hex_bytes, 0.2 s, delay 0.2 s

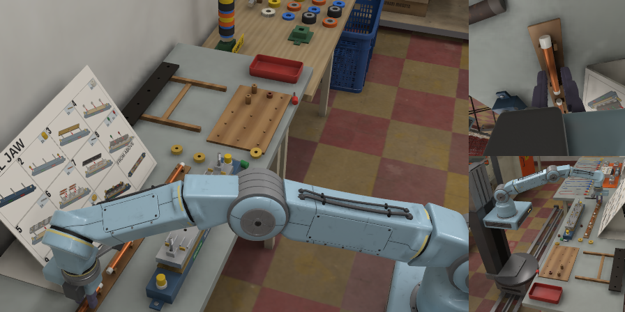R -284 973 685, 0 100 0, -93 0 36, 20. Base. Camera 1003, 0 66 75, 100 0 0

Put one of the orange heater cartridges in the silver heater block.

801808807800800800B96800800800
